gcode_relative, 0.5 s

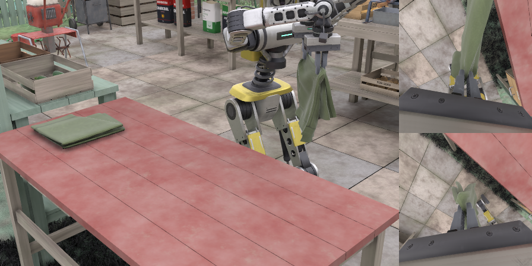R 505 -187 1113, 0 1 -100, -48 -88 -1, 7. L 337 -97 1114, 1 0 -100, -48 -88 0, 7. Base. Camera 1705 -1354 1609, -79 45 -40, 51 86 -3

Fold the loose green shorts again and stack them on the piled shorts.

T1 G91 G1 X-0.4 Y-1.6 Z0.2 A0.0 B0.0 C0.0 S5.4
T2 G91 G1 X-0.2 Y-0.6 Z-0.1 A0.0 B0.0 C0.0 S6.3
M100 (base) -17.2 -0.2 1.3
